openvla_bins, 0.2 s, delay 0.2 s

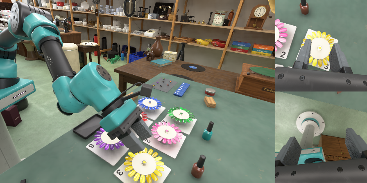R -364 11 303, -7 88 47, -17 45 -88, 94. L 8 124 386, 63 78 4, -44 40 -80, 40. Camera 401, 7 -88 -47

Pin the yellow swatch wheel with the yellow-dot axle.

128 128 128 128 128 128 255 105 99 133 128 128 128 190
